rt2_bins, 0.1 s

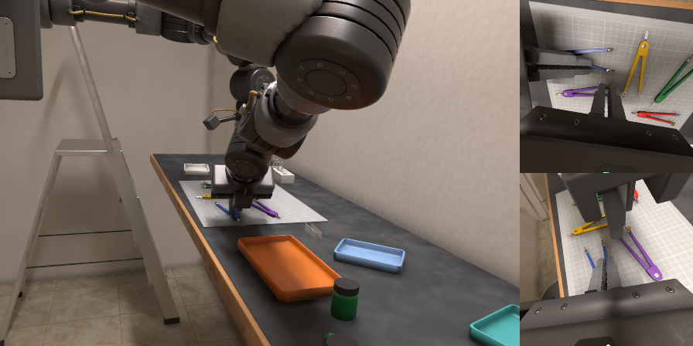R 473 -79 18, 26 70 -67, 94 -34 0, 5. L 514 -41 46, 0 0 -100, 32 95 0, 7. Base. Camera 105 -786 257, 50 84 -21, 87 -50 6

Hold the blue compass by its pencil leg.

0 128 128 128 128 128 128 254 128 128 128 128 128 128 255 128 128 128
